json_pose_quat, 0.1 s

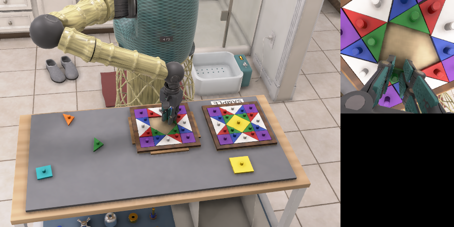R 537 -38 887, 1 -1 -100, -71 -71 0, 19. Base. Camera 1800 -341 2124, -71 17 -68, 18 98 6
{"arm": {"position": [0.537, -0.038, 0.887], "rotation": [0.002, 0.924, -0.383, 0.004], "gripper": 0.019}, "base": [0.000, 0.000, 0.000]}

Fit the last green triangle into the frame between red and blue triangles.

{"arm": {"position": [0.538, -0.038, 0.893], "gripper": 0.027}}
